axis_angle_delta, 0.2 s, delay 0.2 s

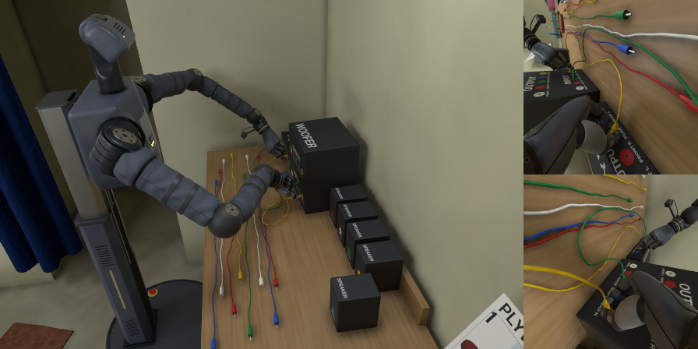R 588 14 68, 72 -10 -68, -6 98 -20, 2, tips 17 35 124, 16 60 126, 7 45 63, -10 43 56, -22 42 51. L 616 376 44, 70 3 -71, 16 97 20, 0, tips 17 -38 124, 16 -62 127, 6 -45 63, -10 -43 56, -22 -42 51. Base. Camera 335 -1157 915, 10 84 -53, 98 -16 -7

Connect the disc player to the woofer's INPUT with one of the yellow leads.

right position: 0.0 0.0 -0.1; rotation: -0.32 0.94 -0.07 0.1; gripper: 1.2; thumb: -0.1 -0.8 -0.1; index: -0.2 0.6 -0.1; middle: 0.0 -0.2 0.3; ring: 0.0 -0.1 0.3; little: 0.0 -0.2 0.3
left position: 0.1 0.0 -0.1; gripper: 1.2; thumb: -0.1 0.9 0.0; index: -0.1 -0.5 -0.1; middle: 0.0 0.0 0.4; ring: 0.0 0.1 0.3; little: 0.0 0.2 0.2
base: 0.0 0.0 0.0
